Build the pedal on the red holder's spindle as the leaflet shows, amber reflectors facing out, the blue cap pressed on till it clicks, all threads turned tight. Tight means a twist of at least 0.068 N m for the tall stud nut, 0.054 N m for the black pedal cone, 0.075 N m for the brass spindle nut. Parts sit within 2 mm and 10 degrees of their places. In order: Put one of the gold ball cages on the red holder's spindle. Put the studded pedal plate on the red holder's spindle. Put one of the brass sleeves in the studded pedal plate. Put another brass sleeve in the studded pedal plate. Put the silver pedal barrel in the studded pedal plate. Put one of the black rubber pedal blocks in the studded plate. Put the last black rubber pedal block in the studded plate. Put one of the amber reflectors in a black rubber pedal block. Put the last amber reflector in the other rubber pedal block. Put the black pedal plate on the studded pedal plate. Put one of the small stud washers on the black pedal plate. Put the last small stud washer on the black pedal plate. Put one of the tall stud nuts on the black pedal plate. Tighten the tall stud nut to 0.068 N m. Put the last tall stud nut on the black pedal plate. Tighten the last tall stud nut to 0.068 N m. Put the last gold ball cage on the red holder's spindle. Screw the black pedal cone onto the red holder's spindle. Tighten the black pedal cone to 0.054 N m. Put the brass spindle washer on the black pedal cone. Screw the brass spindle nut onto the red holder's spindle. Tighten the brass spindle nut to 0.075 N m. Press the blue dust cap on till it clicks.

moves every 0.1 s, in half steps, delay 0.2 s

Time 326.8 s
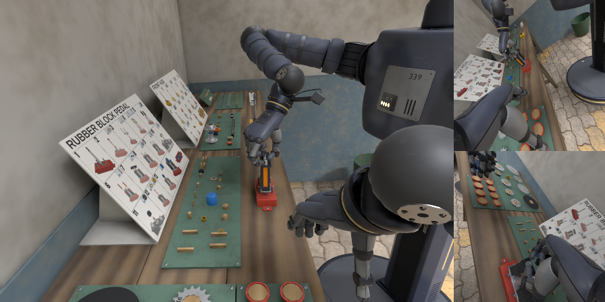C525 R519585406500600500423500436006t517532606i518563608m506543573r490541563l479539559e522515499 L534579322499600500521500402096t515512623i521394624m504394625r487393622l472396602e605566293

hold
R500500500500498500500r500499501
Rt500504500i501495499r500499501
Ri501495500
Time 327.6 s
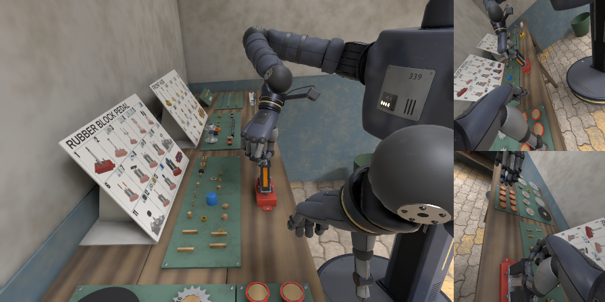C525 R518585406500600500441500419001t517535606i519558608m506543574r490540566l478539560e524515504 L534579323499600500521500402096t515512623i521394624m504394625r487393622l472396602e605566293

Rt501509495i502492494m500500498r500501498l501500498
Rt502516492i503487490m500500497r500500497
R502500501500504500500t502516492i503486490m500500497l501500497
R502500501500522500500t502517491i503484489m500500497r500500497l501500497
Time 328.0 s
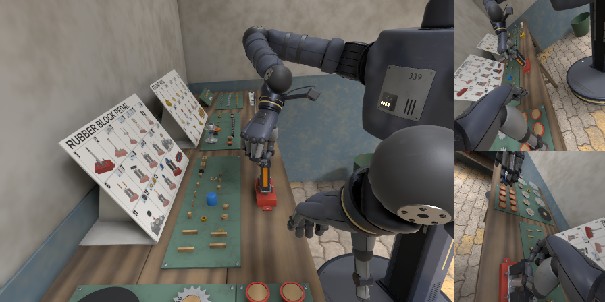C525 R518585406500600500441500419000t518535605i519556607m506543573r490540565l479539559e524515504 L534579322499600500521500402096t515512623i521394624m504394625r487393622l472396602e605566293

R502500501500540500500m500500497r500500497e491494473
R502502501500548500500i503483489m500500497r500500497l501500498
R503502502500552500500m500500497r500500497l500500498
R502502504500552500500
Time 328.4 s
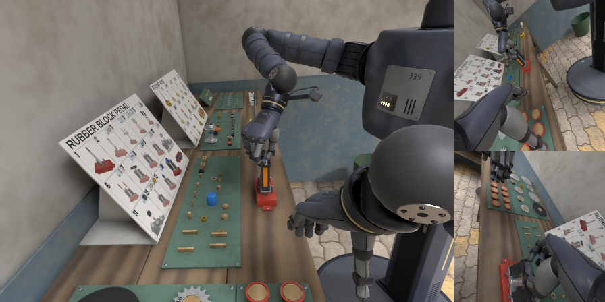C525 R518584406500600500426500433000t516535606i519556608m506543569r490540561l479539556e522515499 L534579322499600500521500402096t515512623i521394624m504394625r487393622l472396602e605565293

R501502503501552498500t505517490m500500497r500501497l500500498e489490446
R502502504501552498500
R502502504502548501500
R502502504502530501500t507517490m500501498r499501499l500501499
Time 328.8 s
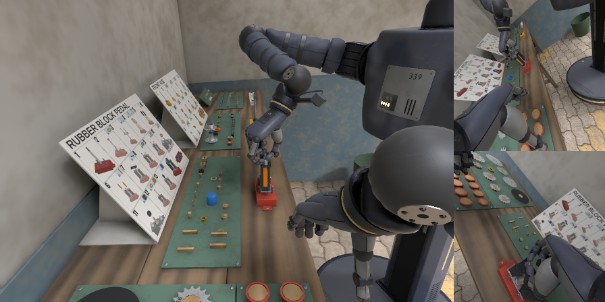C525 R519584406500600499408500461000t514535606i519556609m506543566r490540559l479539554e520514491 L534579322499600500521500402096t515512623i521394624m504394625r487393622l472396602e605566293

Rt506513493i502487492r500501499
R501504506501500498500t503505498i501495498m500501500
R501504506501494498500t500499500i500501500m500499501r500499500l500499501
R501504506501488498500t500498500i500502500r500499501
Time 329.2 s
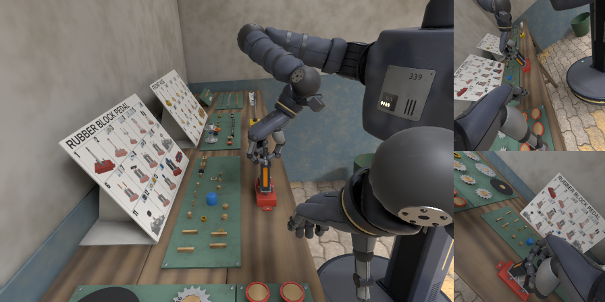C525 R519584406499600500402499483000t513535606i519556609m506544564r490541557l479540552e519513484 L534579322499600500521500402096t515512623i521394624m504394625r487393622l472396602e605566293

R500504504501484498500t500496500i499504500
R499500502500488500500t500495501i500504500
Rt500498500i500503500
Rt502500500i499503499m500500504r500500502l501500502
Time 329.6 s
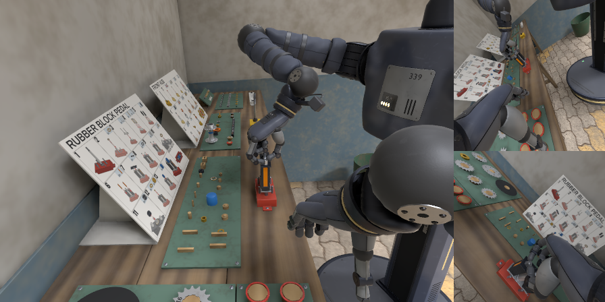C525 R519585407500600500403500474004t513533606i519559609m506543565r490540558l478539553e519514487 L534579323499600500521500402096t515512623i521394624m504394625r487393622l472396602e605566293

Rt503501500i499501499m500500506l501500503
R500500500500494500500t503500500m500500506r500501505l501499503
R500500500500466500500t503500500m500500505r500500504l500500502e508500533
R498500499500438500500m500500504l500500502
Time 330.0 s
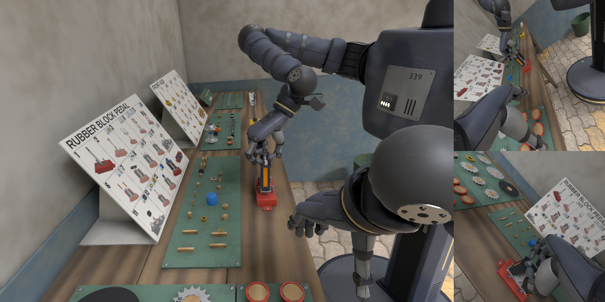C525 R519585406500600500404500473006t515532606i518562608m506543569r490540560l479539555e519514488 L534579322499600500521500402096t515512623i521394624m504394625r487393622l472396602e605566293

R500500500498424499500r500500502l500500502e520506574
R500500500498426499500r500500502
R498498499497452501500m500501501l500500502
Rr500500502
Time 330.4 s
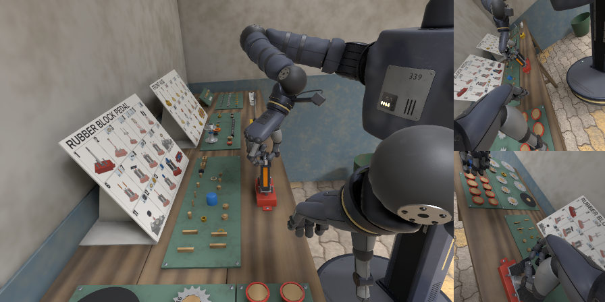C525 R519585406500600501421501439006t517532606i518562608m506543574r491540563l479539557e522514498 L534579322499600500521500402096t515512623i521394624m504394625r487393622l472396602e605566293

R500500500500498500500
Rt500504500i500496500
Rt500505500i500495500
Ri500495500
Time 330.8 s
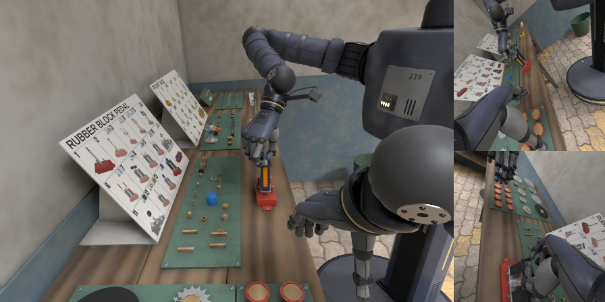C525 R519585406500600500436500423006t517532606i518562608m506544574r491541566l479539559e523515503 L534579322499600500521500402096t515512623i521394624m504394625r487393622l472396602e605566293

Rt500499500i501495500
Ri500499499
Rt501504497i501494496m500500498r499500499l500501499
Rt501512493i502489492m500500497r499500497l501501498
